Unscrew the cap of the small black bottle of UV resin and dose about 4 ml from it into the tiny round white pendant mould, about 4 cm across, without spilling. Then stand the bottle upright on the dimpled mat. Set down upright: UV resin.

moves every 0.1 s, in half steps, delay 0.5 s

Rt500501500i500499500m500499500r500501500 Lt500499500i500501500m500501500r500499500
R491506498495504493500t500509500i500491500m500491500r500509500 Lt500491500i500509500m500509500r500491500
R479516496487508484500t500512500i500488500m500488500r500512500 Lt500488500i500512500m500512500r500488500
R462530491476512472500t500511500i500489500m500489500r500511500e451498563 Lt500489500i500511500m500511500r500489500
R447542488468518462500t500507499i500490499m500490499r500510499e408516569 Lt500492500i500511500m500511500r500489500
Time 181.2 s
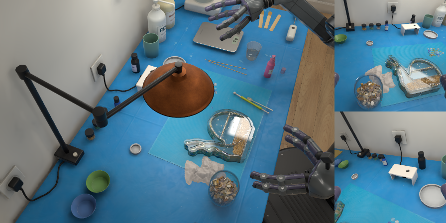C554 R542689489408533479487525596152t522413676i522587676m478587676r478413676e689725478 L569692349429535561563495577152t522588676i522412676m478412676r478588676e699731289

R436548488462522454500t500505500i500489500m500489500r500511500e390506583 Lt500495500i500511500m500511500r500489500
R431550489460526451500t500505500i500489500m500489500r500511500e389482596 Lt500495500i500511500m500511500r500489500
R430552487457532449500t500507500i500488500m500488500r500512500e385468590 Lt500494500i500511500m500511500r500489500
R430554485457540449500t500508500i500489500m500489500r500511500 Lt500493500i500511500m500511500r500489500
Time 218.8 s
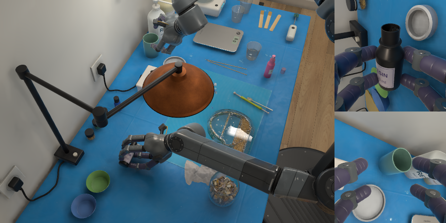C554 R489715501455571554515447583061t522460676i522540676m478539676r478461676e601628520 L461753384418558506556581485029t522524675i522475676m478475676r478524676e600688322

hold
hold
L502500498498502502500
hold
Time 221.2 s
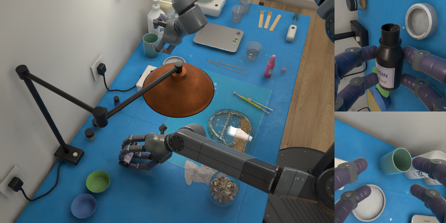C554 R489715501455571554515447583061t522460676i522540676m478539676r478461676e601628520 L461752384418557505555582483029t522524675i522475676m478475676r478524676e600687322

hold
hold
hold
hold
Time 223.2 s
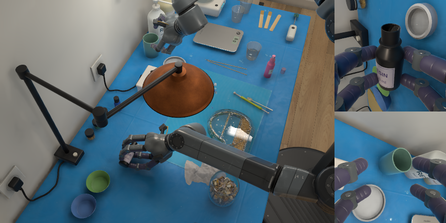C554 R489715501455571554515447583061t522460676i522540676m478539676r478461676e601628520 L461752384418557504555582483029t522524675i522475676m478475676r478524676e600686322

hold
hold
hold
L500500500498502500500
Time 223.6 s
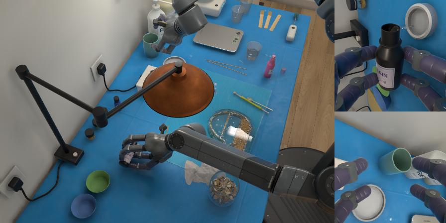C554 R489715501455571554515447583061t522460676i522540676m478539676r478461676e601628520 L461752384418557504555582483029t522524675i522475676m478475676r478524676e600686322

hold
L500498500
hold
hold
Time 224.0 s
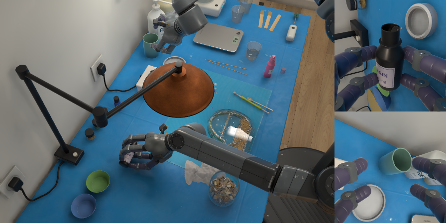C554 R489715501455571554515447583061t522460676i522540676m478539676r478461676e601628520 L461752384418557504555582483029t522524675i522475676m478475676r478524676e600686322

hold
L500500500
hold
hold
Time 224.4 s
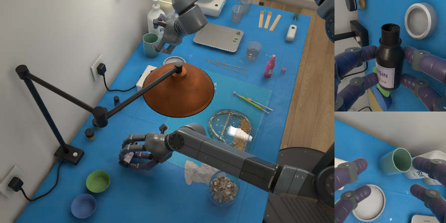C554 R489715501455571554515447583061t522460676i522540676m478539676r478461676e601628520 L461752384418557504555581482029t522524675i522475676m478475676r478524676e600686322

hold
hold
hold
hold
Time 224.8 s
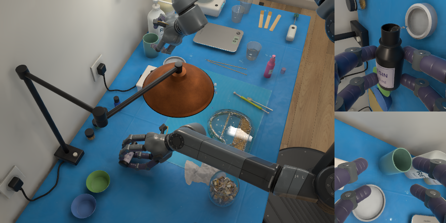C554 R489715501455571554515447583061t522460676i522540676m478539676r478461676e601628520 L461752384418557504555581482029t522524675i522475676m478475676r478524676e600686322

L500500498508500498500
L499502496517498495500
L501502496525498491500
L502502498528500488500
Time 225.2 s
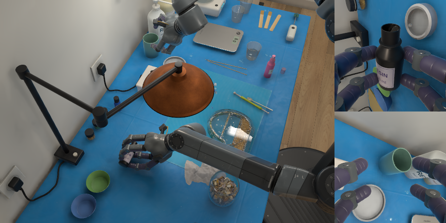C554 R489715501455571554515447583061t522460676i522540676m478539676r478461676e601628520 L461752384418557504555581482029t522524675i522475676m478475676r478524676e600686323

L499500496530502488500
L500496498529502490500
L500496500525500491500
L500498500519500492500
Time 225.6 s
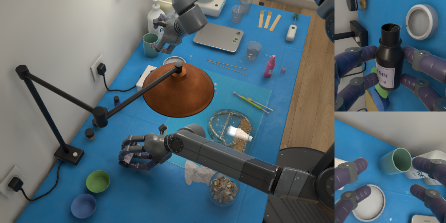C554 R489715501455571554515447583061t522460676i522540676m478539676r478461676e601628520 L461753384419558507557581487029t522524675i522475676m478475676r478524676e600687322

hold
L500500500504500501500
hold
L502500500500500500500
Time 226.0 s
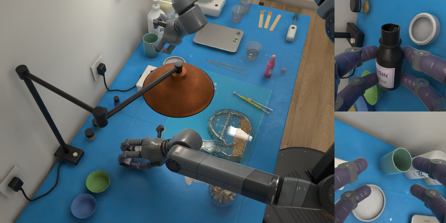C554 R489715501455571554515447583061t522460676i522540676m478539676r478461676e601628520 L461753384424562520564577504029t522524675i522475676m478475676r478524676e602690319

hold
hold
hold
hold
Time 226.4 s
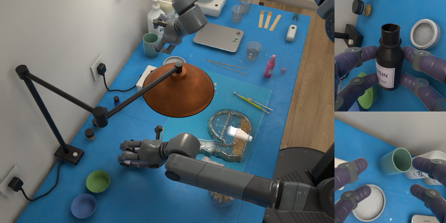C554 R489715501455571554515447583061t522460676i522540676m478539676r478461676e601628520 L461753384426562526567574511029t522524675i522475676m478475676r478524676e602692319

hold
hold
hold
hold
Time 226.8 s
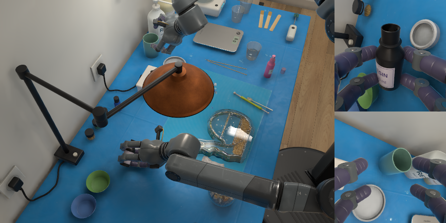C554 R489715501455571554515447583061t522460676i522540676m478539676r478461676e601628520 L461753384426562526567574511029t522524675i522475676m478475676r478524676e602692319

hold
hold
hold
hold
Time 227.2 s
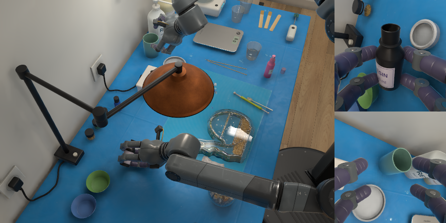C554 R489715501455571554515447583061t522460676i522540676m478539676r478461676e601628520 L461753384426562526567574511029t522524675i522475676m478475676r478524676e602692319

hold
L502496500504498499500
L502492502510496498500
L505488503516494497500
